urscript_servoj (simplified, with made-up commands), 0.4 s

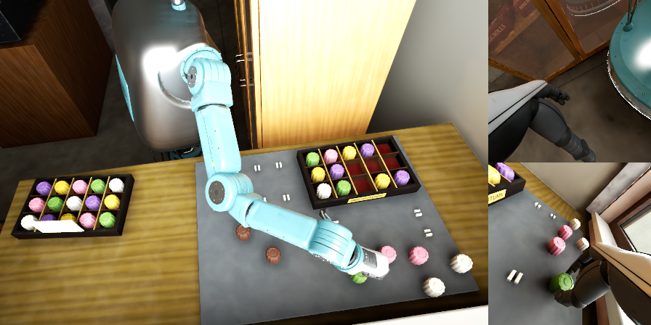R joints -18 55 76 70 60 -78 -25, 241 -789 862, 0 0 -100, 83 -55 0, 20, tips 15 22 124, 15 70 126, 6 44 73. L joints -21 23 -19 52 28 3 2, 40 350 362, -34 0 -94, -94 0 34, 96, tips 15 12 123, 21 -106 124, 4 -106 125. Torso joints 209. Base. Camera -64 -896 1642, 20 55 -81, 91 -42 -6
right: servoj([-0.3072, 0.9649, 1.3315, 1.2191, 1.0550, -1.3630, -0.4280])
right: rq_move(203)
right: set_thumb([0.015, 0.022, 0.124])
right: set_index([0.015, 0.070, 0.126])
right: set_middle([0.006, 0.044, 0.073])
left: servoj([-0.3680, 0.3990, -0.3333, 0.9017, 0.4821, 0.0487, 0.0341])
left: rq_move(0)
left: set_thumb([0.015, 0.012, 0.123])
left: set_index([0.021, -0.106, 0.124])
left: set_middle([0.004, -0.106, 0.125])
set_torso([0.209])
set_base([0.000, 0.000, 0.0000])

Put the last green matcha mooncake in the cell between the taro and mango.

right: servoj([-0.3130, 0.9743, 1.3464, 1.2250, 1.0552, -1.3796, -0.4211])
right: rq_move(245)
right: set_thumb([0.015, 0.031, 0.123])
right: set_index([0.015, 0.063, 0.125])
right: set_middle([0.006, 0.044, 0.069])
